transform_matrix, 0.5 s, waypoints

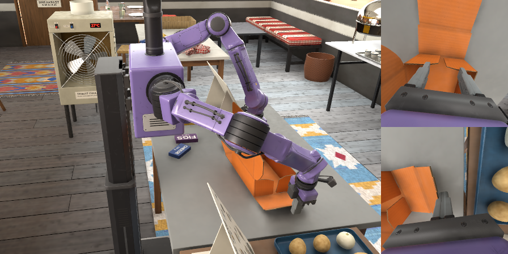R 473 -339 56, -1 16 -99, 10 -98 -16, 0. L 442 56 95, 2 0 -100, 100 5 2, 69. Base. Camera -44 -1211 842, 15 88 -45, 99 -16 1
right matrix: 0.995 0.097 -0.010 0.473 0.097 -0.983 0.158 -0.339 0.005 -0.158 -0.987 0.056; gripper: 0.000
left matrix: -0.050 0.999 0.019 0.442 0.999 0.050 0.003 0.056 0.002 0.019 -1.000 0.095; gripper: 0.069
base: 0.000 0.000 0.000

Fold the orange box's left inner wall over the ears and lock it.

right matrix: 0.995 0.092 -0.041 0.467 0.101 -0.902 0.419 -0.253 0.001 -0.421 -0.907 0.124; gripper: 0.047
left matrix: -0.045 0.999 -0.002 0.445 0.999 0.045 -0.002 0.057 -0.002 -0.002 -1.000 0.084; gripper: 0.070
